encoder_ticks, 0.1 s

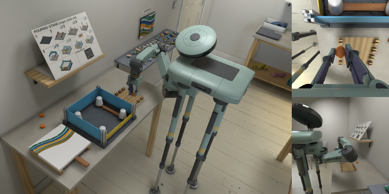R joints 47 111 -60 138 -53 93 8, 452 140 967, -1 1 -100, 100 0 -1, 28. Torso joints 608. Base. Camera -290 1376 2085, 36 -70 -62, -84 -53 11
2582,3309,1370,3614,1442,3104,2137,28,608,0,0,2048

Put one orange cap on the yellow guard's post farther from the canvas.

2468,3321,1403,3596,1469,3119,2249,18,609,0,0,2048
